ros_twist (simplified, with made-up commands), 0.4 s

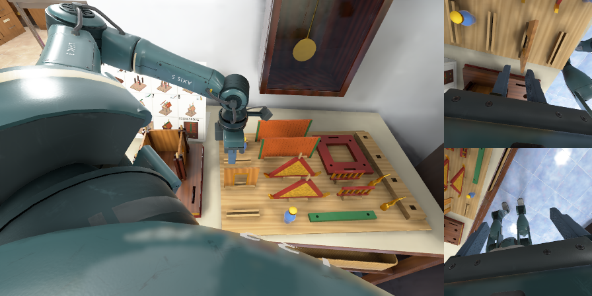R 382 -166 454, 0 0 -100, 0 -100 0, 110. L 356 331 165, 1 0 -100, -63 -77 -1, 28. Base. Head 49 49. Camera 81 59 632, 44 50 -75, 75 -66 0

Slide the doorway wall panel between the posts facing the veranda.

right_twist: {linear: {x: 0.000, y: 0.000, z: 0.000}, angular: {x: 0.00, y: 0.00, z: 0.00}}
right_gripper: {position: 0.110}
left_twist: {linear: {x: 0.032, y: -0.066, z: -0.052}, angular: {x: 0.00, y: 0.00, z: 0.00}}
left_gripper: {position: 0.028}
cmd_vel: {linear: {x: 0.000, y: 0.000}, angular: {z: 0.000}}
head: {pan: 0.00, tilt: 0.00}
